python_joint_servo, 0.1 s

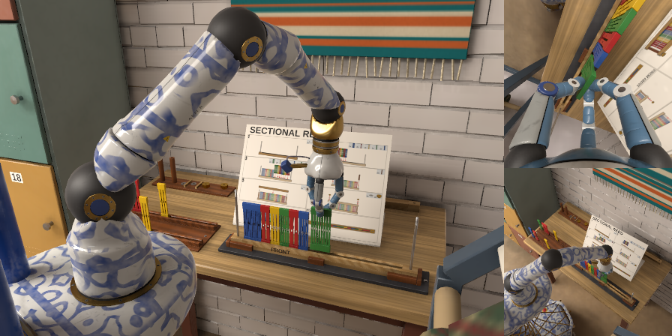R joints 33 41 27 93 -22 54 -18, 538 -123 153, -5 0 -100, 94 34 -4, 3, tips 0 -13 146, 6 5 144, -6 5 145. Torso joints 586. Base. Camera -251 -632 664, 67 63 -39, 67 -74 -3
arm.servo_j([0.578, 0.716, 0.474, 1.619, -0.390, 0.948, -0.310])
arm.gripper.move(0.003)
arm.move_thumb(0.000, -0.013, 0.146)
arm.move_index(0.006, 0.005, 0.144)
arm.move_middle(-0.006, 0.005, 0.145)
torso.move(0.586)
base.move(0.000, 0.000, 0.000)

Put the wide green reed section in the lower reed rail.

arm.servo_j([0.572, 0.723, 0.469, 1.631, -0.395, 0.928, -0.301])
arm.gripper.move(0.007)
arm.move_thumb(0.000, 0.005, 0.135)
arm.move_index(-0.012, -0.007, 0.130)
arm.move_middle(0.013, -0.008, 0.130)
